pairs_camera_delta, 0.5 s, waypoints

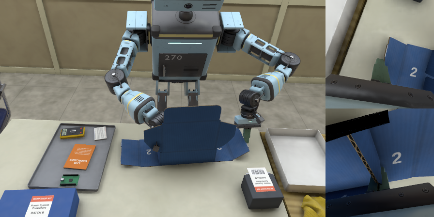R -22 178 1252, -4 59 81, -99 6 -9, 2. L 395 151 1245, 3 95 32, -99 6 -9, 0. Base. Camera 934, 1 -79 -62

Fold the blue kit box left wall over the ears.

R: position x=+0 y=+6 z=+8 rotation rx=+0.5 ry=+0.5 rz=+0.1 grip=-2 | L: position x=-73 y=-38 z=-38 rotation rx=-0.3 ry=-1.2 rz=+4.7 grip=+67 | base forward=+0 left=+0 turn_left=+0.0
